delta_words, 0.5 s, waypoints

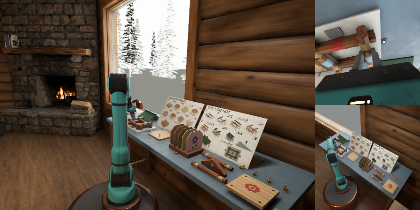R -206 476 1583, 27 94 20, -59 0 81, 23. Base. Camera 540, 1 21 98, 100 -3 0

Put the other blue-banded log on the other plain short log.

R down 10 near 1 close 23
